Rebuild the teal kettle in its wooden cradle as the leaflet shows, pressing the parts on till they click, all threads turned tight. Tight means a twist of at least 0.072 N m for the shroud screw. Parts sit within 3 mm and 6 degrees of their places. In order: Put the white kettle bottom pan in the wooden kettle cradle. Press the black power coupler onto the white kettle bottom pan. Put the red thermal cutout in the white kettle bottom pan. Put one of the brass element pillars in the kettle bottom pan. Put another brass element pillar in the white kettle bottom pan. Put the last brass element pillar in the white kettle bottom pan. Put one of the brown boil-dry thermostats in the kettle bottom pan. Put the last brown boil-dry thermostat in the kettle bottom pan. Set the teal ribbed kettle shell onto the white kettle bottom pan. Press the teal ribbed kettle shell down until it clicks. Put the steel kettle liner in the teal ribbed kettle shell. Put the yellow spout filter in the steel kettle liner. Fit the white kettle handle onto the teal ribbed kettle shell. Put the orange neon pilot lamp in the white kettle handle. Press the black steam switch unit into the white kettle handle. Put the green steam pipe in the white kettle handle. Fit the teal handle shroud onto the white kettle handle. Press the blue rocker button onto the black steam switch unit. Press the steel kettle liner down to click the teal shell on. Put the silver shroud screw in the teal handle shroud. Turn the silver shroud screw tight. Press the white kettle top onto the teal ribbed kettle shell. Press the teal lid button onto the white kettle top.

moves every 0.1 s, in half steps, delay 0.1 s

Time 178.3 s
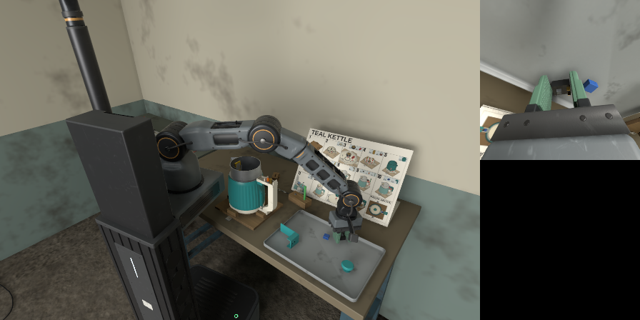C528 R581681428500600500400500492033e515580444

hold
R500500500500500500495
R500500500
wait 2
R500490500
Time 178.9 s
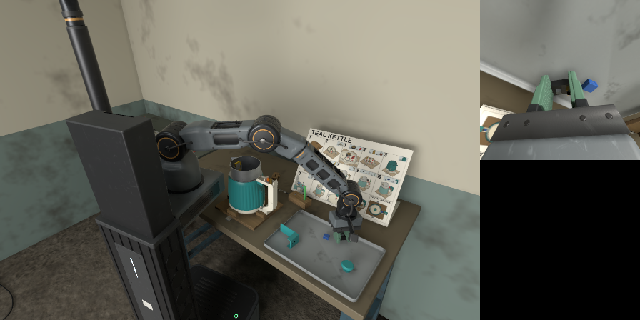C528 R581681428500600500400500492029e515580444

R500482497500496500500
R502482485499484499500
R504490472500472500500
R504494466500466500500
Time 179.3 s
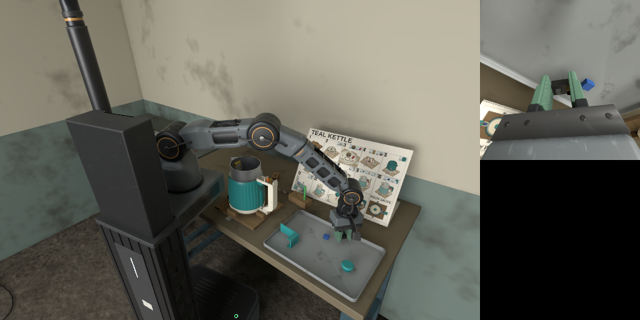C528 R582678426500600500401500484029e515578443

R506498468500466500500
R505504479499478499500
R502516493
R500518500500500500500
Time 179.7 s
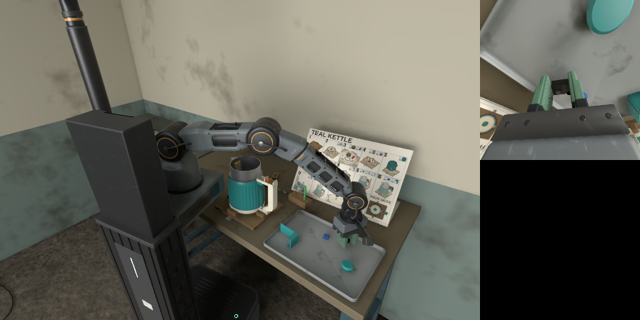C528 R583678421500600500406500465029e515580440

R499512501
R500506500
hold
R500500500
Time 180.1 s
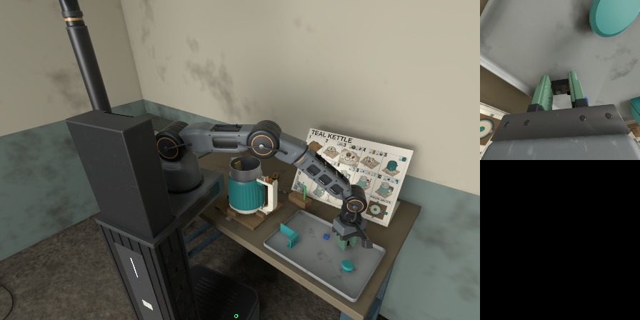C528 R583680421500600500406500466029e515583440

hold
R500500500500500500510
R500500500500500500508
hold
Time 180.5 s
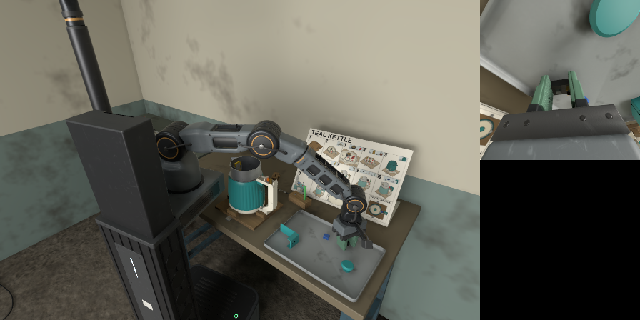C528 R583681421500600500406500466029e515583440

hold
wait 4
R500490500
R500482500
R500472500
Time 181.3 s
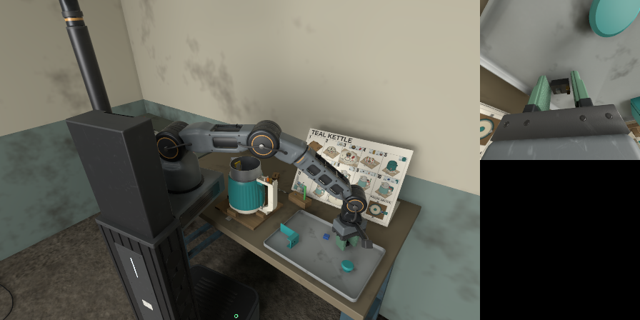C528 R583679421500600500406500466037e515581440

R499468501500498500500
R500476503500484500500
R501490504500466500497
R501500504500442500500
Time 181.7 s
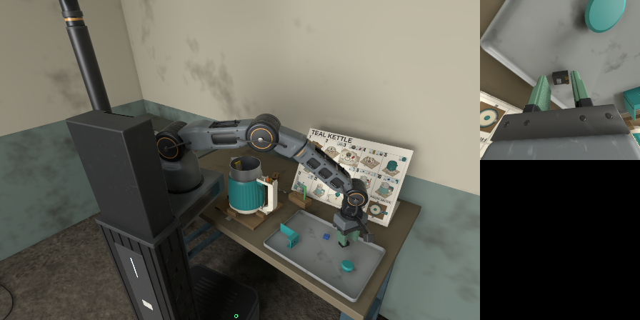C528 R583674421501600500408500461037e514577440

R503500506500424500500
R500498506500416500500
R501498504500412500500
R501498504500412500500
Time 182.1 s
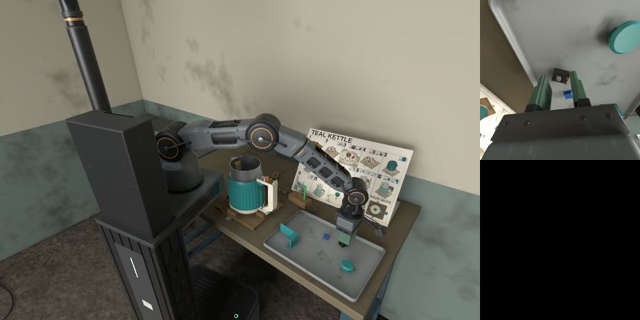C528 R583674422500600500438500422034e514577441

R503498506499414499500
R503498506499412499500
R501498504500416500500
R501500504500432500500
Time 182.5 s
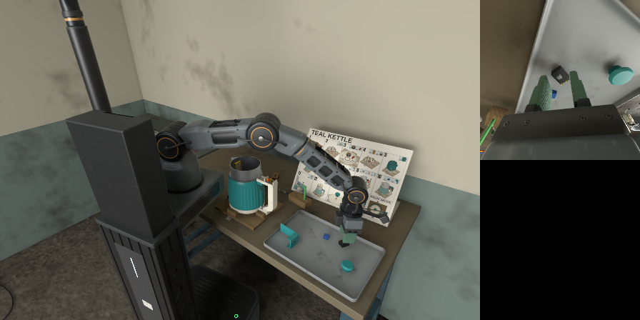C528 R583673423500600500498500400034e514577441

R500500506500452500500
R500500503500476500500
hold
R500500500500500500500
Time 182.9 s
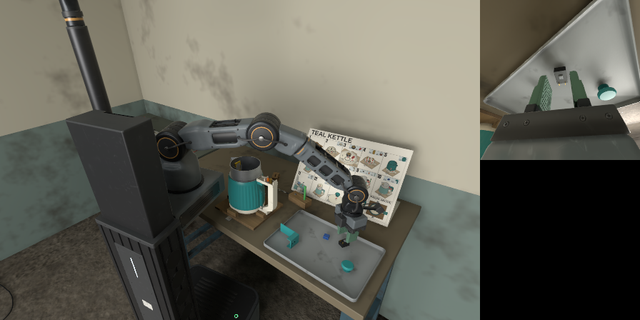C528 R583673424500600500534500406034e515577442

hold
hold
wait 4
R499514499
R499530499500498500500
